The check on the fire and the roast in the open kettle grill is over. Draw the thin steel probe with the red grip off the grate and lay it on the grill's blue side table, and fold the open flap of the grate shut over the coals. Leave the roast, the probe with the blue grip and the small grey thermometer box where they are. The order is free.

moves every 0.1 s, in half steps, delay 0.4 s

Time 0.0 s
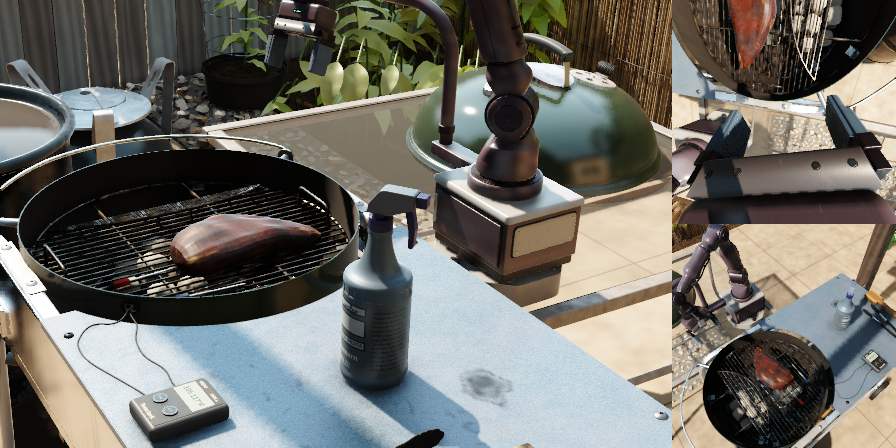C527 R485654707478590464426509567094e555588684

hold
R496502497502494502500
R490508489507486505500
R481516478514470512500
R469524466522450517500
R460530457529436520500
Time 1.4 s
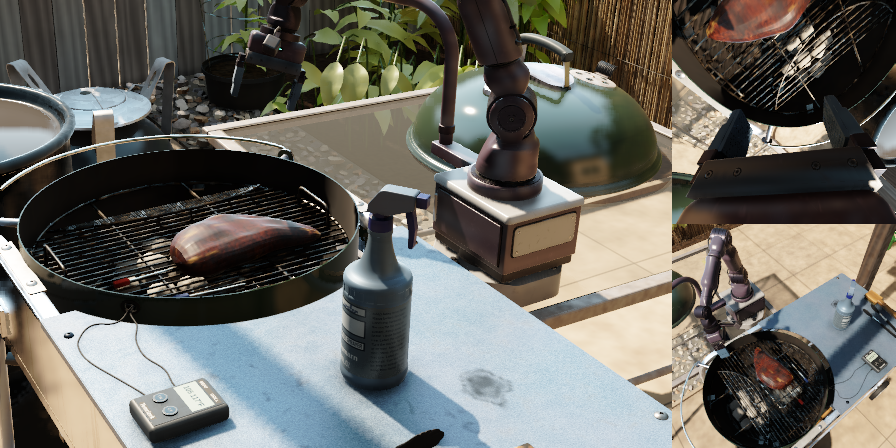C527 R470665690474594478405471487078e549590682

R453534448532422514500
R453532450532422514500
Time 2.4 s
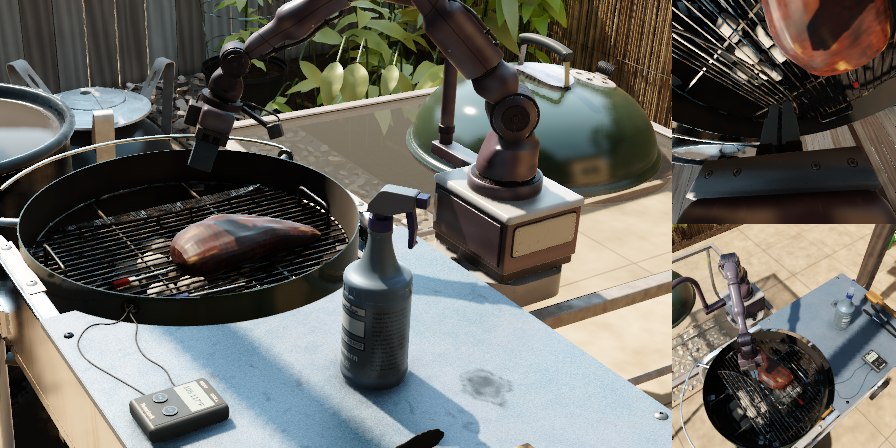C527 R445685663467594492516497401002e528602676

R496510501
hold
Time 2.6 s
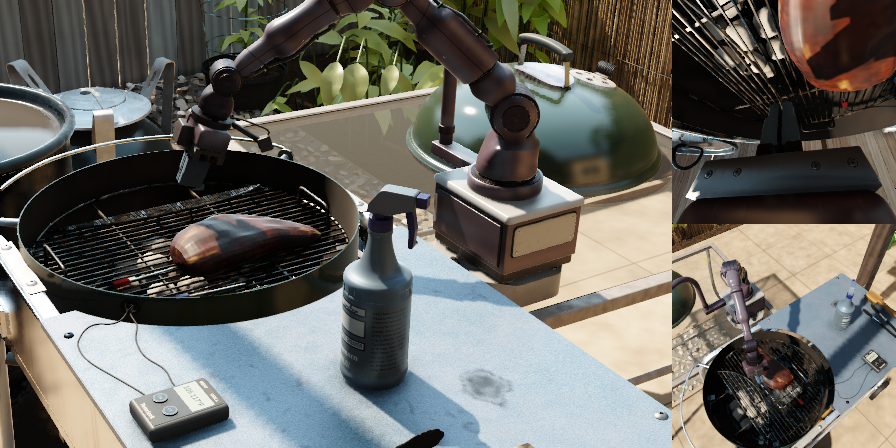C527 R441691660466594494540508409002e523607675

hold
R500510502501502496500
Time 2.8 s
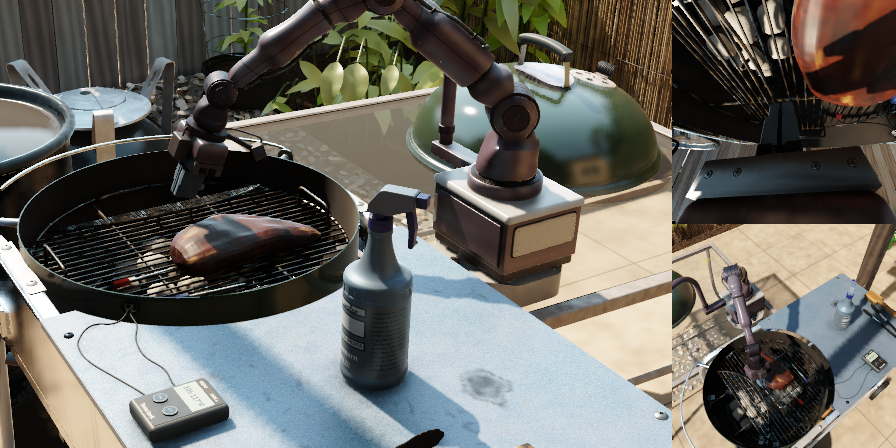C527 R440694660466594494548512413002e520610674

R501524504503502490500
R501542504502502486500
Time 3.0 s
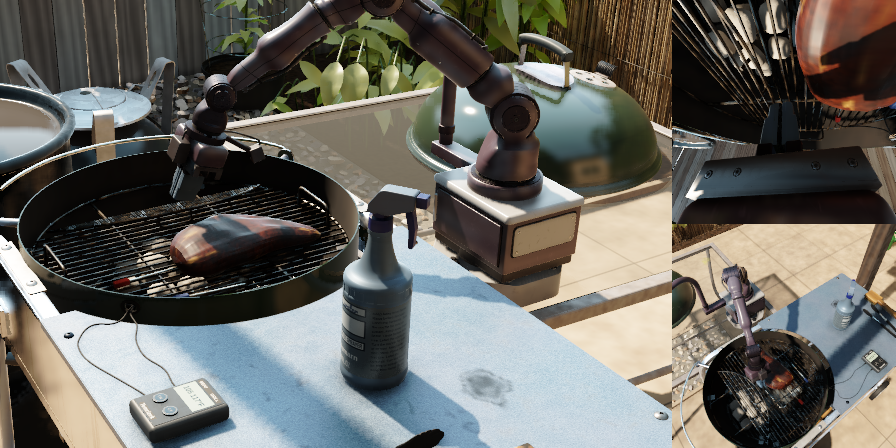C527 R439695660466594494551514415002e519611675

R501552506502502482500
R501552506502502484500
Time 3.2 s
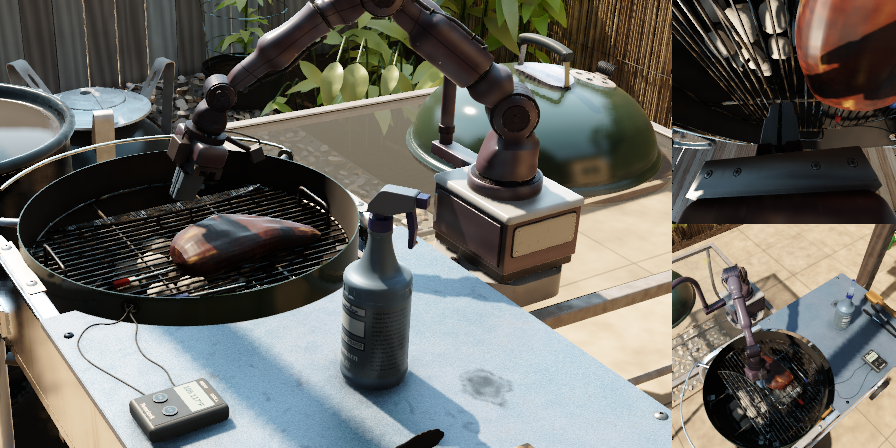C527 R439695660466594494551514415002e519611675

R501544506501502490500
R501536504501502494500
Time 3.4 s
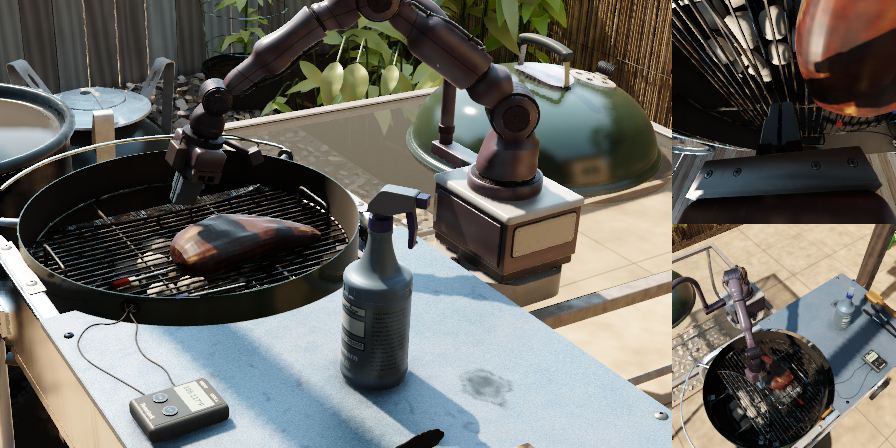C527 R439699660470595496551512415002e518613674

R498528502501500496500
R498514502500500498500
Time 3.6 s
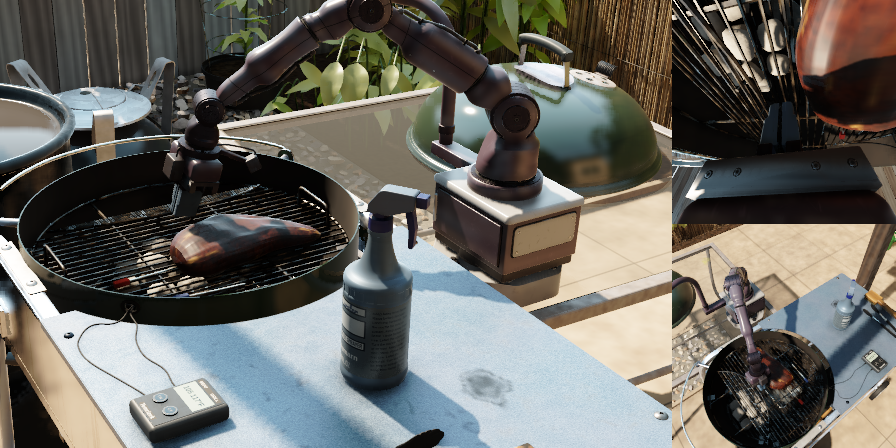C527 R439703661475597496551510415002e514617674

R497502506500500500500
R495490511506500503500
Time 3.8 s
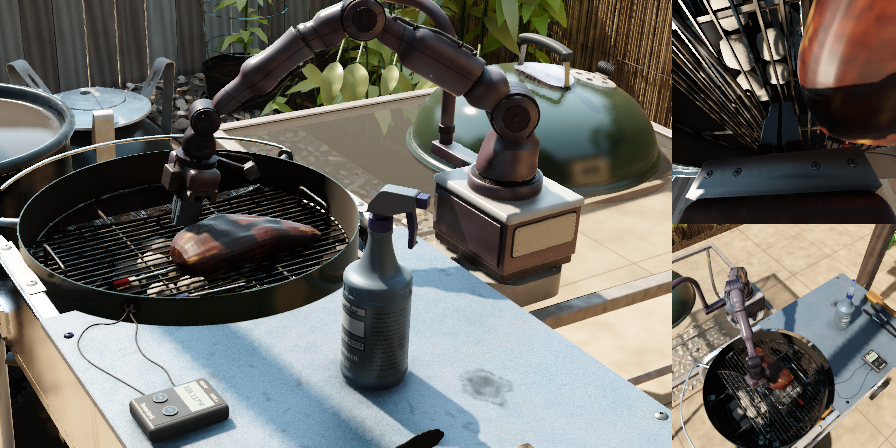C527 R439709661480598497551508414002e512620674

R492480513513500508500
R488468518516498516500
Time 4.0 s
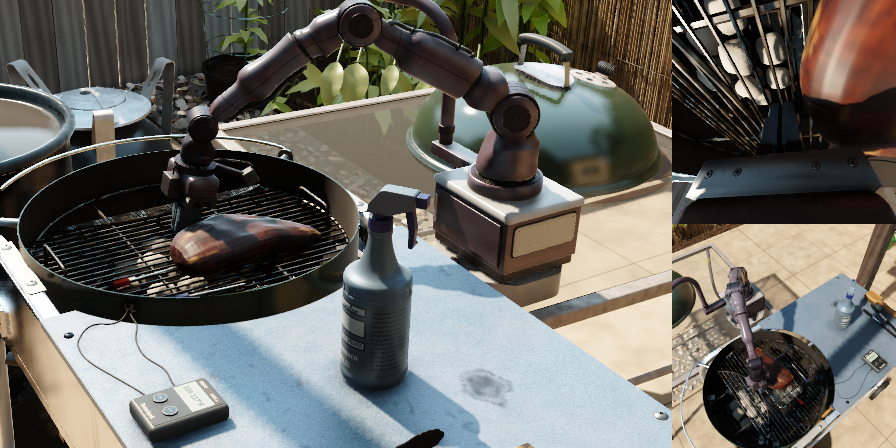C527 R439712662481598498551508414002e511623674

R485462524517498520500
R484460528517498522500
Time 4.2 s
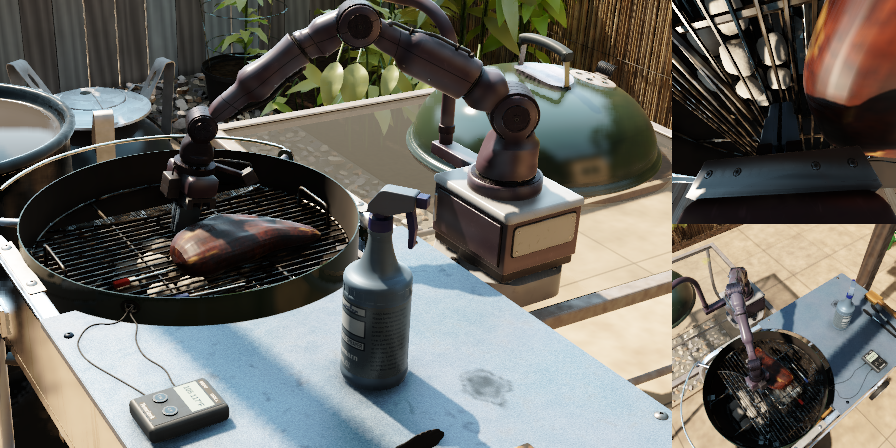C527 R439711663481598498551508414002e511623674

R484464528513498520500
R485472524508498517500
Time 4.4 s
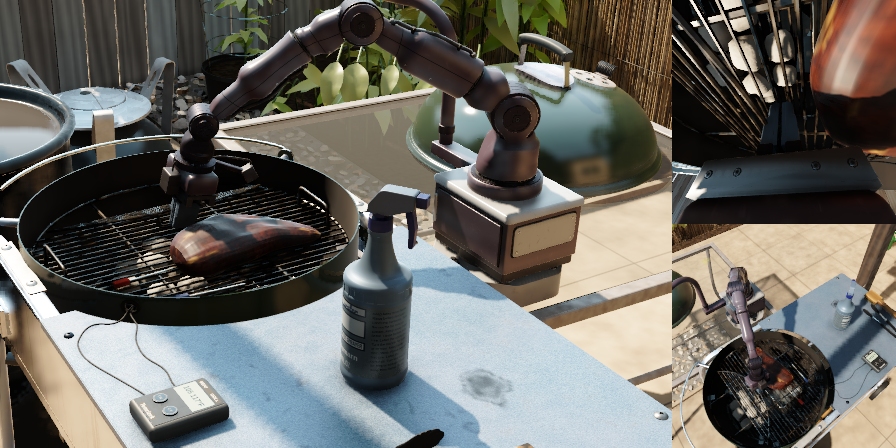C527 R438709664477597503551515415002e511622672

R488478520506498513515
R493488511
